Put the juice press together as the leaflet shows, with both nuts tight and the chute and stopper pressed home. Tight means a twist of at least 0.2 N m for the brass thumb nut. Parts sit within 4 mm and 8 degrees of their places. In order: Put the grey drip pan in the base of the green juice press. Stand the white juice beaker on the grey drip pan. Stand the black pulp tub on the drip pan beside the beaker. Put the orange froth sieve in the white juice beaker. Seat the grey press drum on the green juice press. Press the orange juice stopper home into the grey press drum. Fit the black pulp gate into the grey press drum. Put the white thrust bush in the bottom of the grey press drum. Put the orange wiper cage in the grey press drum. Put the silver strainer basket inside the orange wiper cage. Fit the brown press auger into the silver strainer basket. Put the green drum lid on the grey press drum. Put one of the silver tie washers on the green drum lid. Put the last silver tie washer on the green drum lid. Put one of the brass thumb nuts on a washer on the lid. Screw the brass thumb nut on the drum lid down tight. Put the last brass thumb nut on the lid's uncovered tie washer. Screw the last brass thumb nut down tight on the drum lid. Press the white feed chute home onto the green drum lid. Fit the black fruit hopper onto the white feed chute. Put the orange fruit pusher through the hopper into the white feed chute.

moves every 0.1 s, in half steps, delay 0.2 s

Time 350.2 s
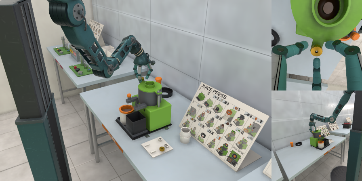C528 R503650575500600500409500459046t500469653i527516653m473515652e455609512

R498500501502474499500
hold
hold
hold
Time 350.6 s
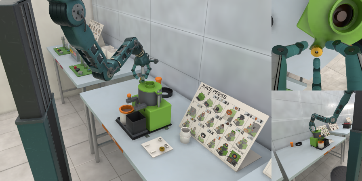C528 R502650575500600500420500440046t500469653i527516653m473516652e455610510

Rt500506499i495497499m504498500
hold
R500498500t500506500i495497500
Rt500505500i496498500m504498500
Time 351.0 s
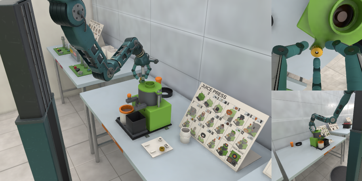C528 R503650575500600500420500440039t500473652i524514652m475514652e455610510

Rt500505500i496498500
Rt500505500i495497500m504498500
Rt500505500m504498500
Rt500505500i496498500m504498500
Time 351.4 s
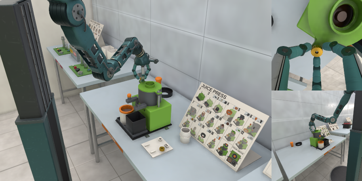C528 R503650575500600500420500440029t500479652i520511652m479512652e455610510

Rt500501500i495497500m504498500
Rt500500499i499500499m504498500
Rt500507497i492496496m506496497
Rt500519491i480488487m519489488
Rt500528484i469482477m530483478
Rt500529483i466480474m532482476
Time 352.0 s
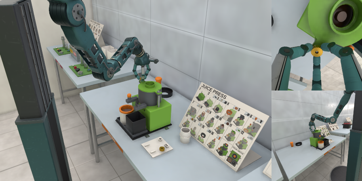C528 R503650575500600500420500440022t500481652i517510652m483510652e455610510

R499500498500508500500
R499498498500520500500t500527484i467481475
R499498498500534500500
R499500498500548500500
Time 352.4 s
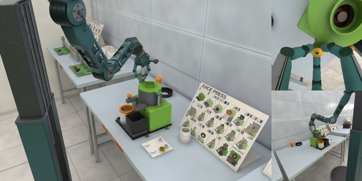C528 R503650575500600500418500443019t500483652i516509652m484509651e455609510

R497498499500558500500
R497498499500562500500
R498498501500562500500
R497498502498560501500
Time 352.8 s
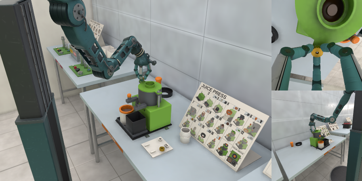C528 R503650575500600501403500476019t500484652i516509652m483510651e455607514

R497498502498562501500
R498498501500562500500
R498498501500562500500
R498498501500562500500
